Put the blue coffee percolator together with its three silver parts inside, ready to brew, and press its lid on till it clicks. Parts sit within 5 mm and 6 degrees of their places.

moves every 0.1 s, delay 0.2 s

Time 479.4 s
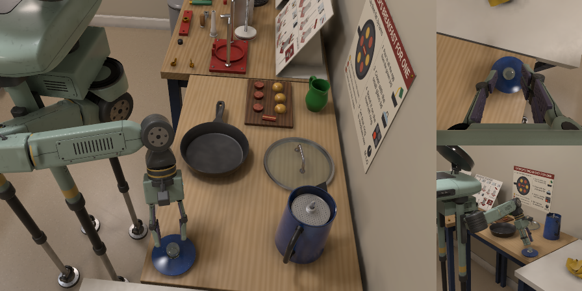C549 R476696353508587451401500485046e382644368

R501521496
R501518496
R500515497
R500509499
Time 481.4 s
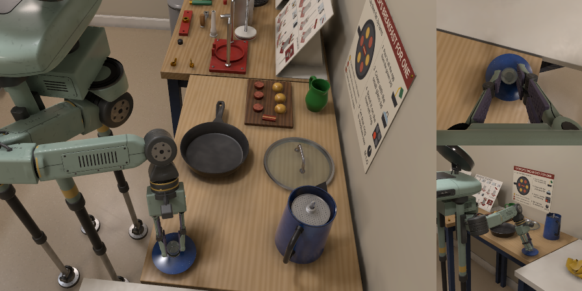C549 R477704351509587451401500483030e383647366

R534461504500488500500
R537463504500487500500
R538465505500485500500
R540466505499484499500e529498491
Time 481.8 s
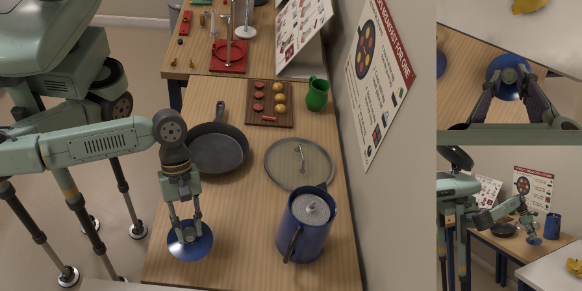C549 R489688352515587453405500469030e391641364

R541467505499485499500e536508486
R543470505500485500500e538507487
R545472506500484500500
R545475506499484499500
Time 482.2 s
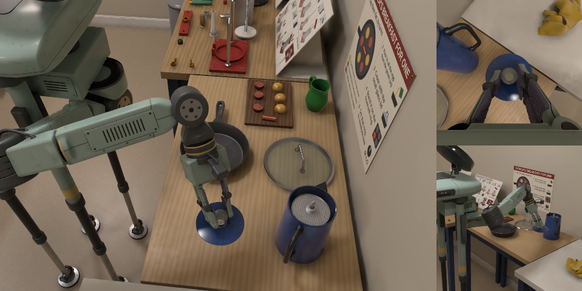C549 R506673354526587457414500448030e405640359

R546477506499485499500
R548481506500486499500
R550484506500486499500
R549490506499488499500
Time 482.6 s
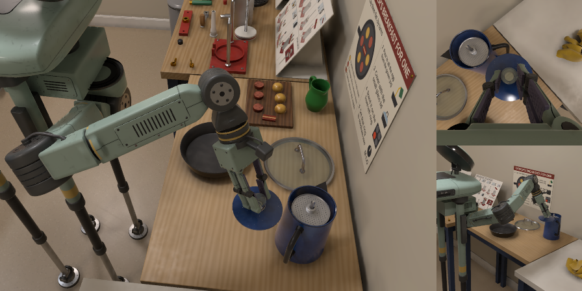C549 R526661357534587465429500430030e422638358

R547496506499490499500e541506503
R538503505499492499500e536516500
R524510503500495499500e523517498
R511509501e510511498
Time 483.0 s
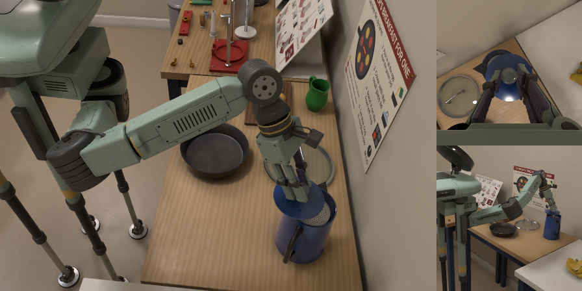C549 R548657359540587472443500418030e441638359

R503504500
hold
hold
hold
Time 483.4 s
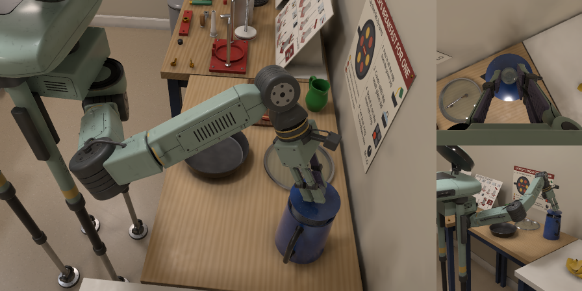C549 R555660360542587474447500415030e448643358

hold
R500501500
R500503500
R500505500
R499506500
R499506500
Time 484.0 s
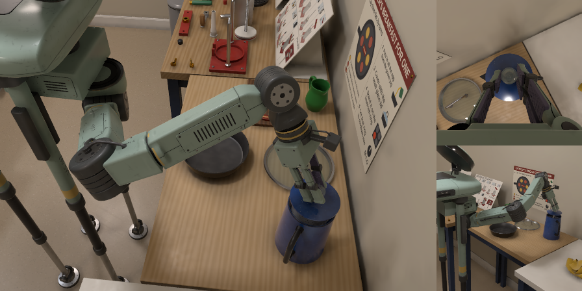C549 R555660360542587474447500415030e448643358

R500505500
R500505500
R500505500
R500505499
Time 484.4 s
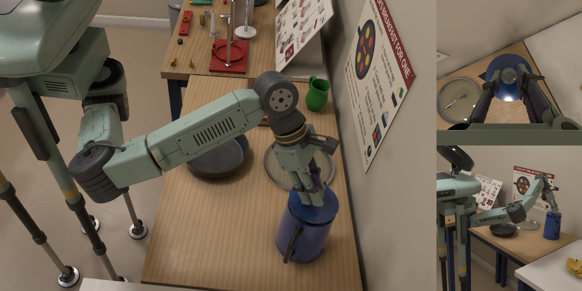C549 R555663360542587474447500415030e447644358

R500505500
R500506500
R500506500
R500506500
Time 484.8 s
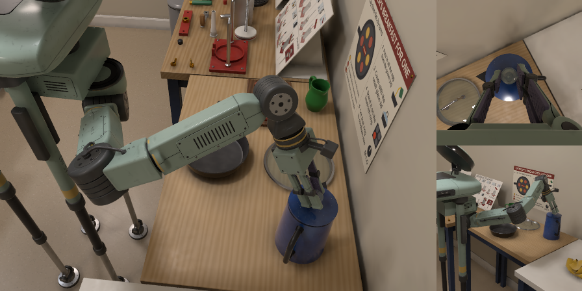C549 R555665360542587474447500415030e447645357

R500508500500500500500
R500510500
R500512499
R500514499
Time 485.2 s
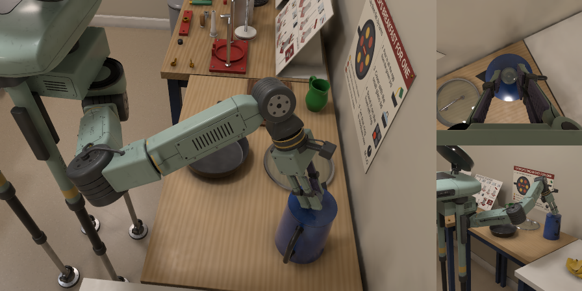C549 R555666360543586473447500415030e446646357

R501501500500500501500
R501501499501500502500
hold
R500501500
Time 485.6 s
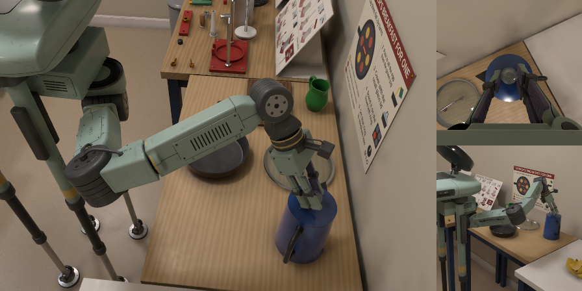C549 R555666360544585473447500415029e445646357

hold
hold
R500501500500500501523
hold
hold
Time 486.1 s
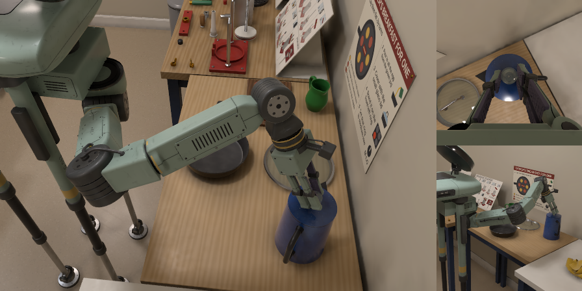C549 R555666360543586474447500415029e446646357

hold
R500500500
hold
R500497500
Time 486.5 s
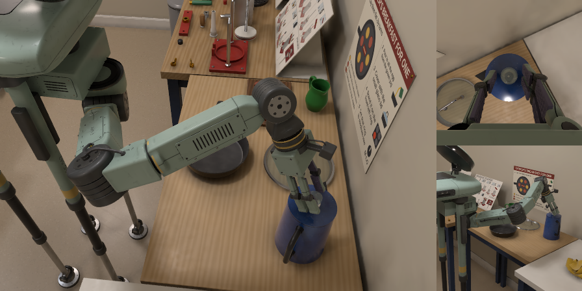C549 R555667360543586474447500415053e446646357

R497488502
R494479504
R489471506
R487468508
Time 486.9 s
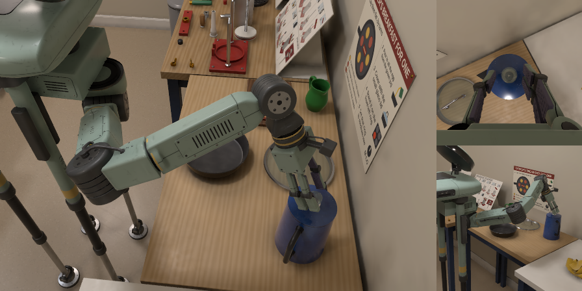C549 R554663361543587474447500415053e446645357

R486467509
R486471508
R489479506
R493487504
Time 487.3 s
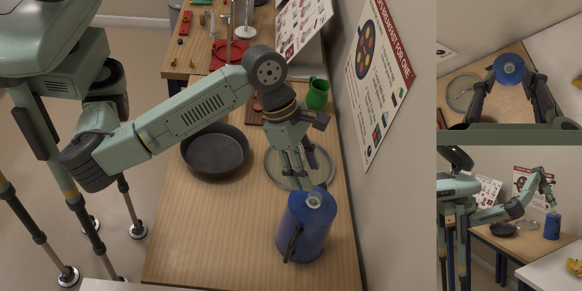C549 R548650364543586473447500415053e444638360

R497494502
hold
R500500500
hold
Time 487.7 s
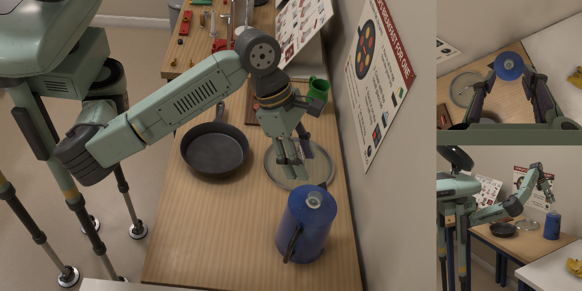C549 R545645366543586473447500415053e442635361

hold
hold
hold
hold
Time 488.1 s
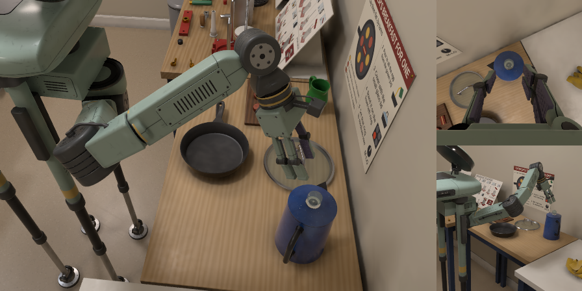C549 R545645366543586474447500415053e442635361

hold
hold
hold
hold
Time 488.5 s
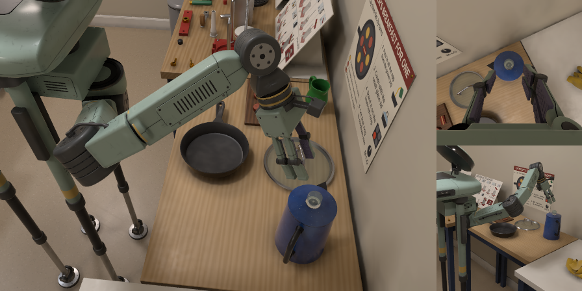C549 R545645366543586474447500415053e442635361

done
